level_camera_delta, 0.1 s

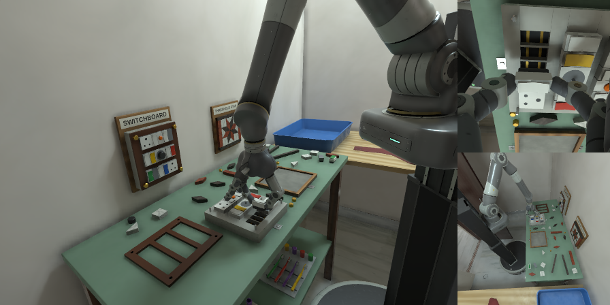R 66 385 637, 5 99 10, -79 -2 61, 39, tips 0 -33 176, 30 103 173, 0 30 177, -30 96 176. Base. Camera 1291, -2 33 94, 100 8 0

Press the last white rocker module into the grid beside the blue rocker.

R498501499511500491485t500512497i500505497m500481495r500500500
